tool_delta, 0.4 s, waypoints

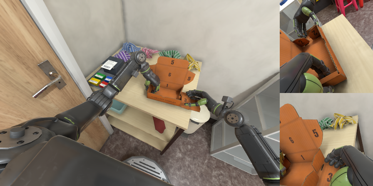R 272 494 359, -80 50 33, 37 -1 93, 65, tips 15 6 125, 21 87 126, 4 87 125, -12 88 121, -25 82 110. L 66 516 429, -10 99 -6, -95 -8 30, 11, tips 14 -31 124, 22 -56 123, 6 -56 123, -10 -43 52, -22 -42 51. Base. Camera 1335, 0 78 63, 100 0 0

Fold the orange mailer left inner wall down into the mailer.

R500500500500500501520t500486500i500514500m500514500r500514500l502513494 L504501516501505499489t501493498i500500500m500501500r500500501l501501501 B500500500
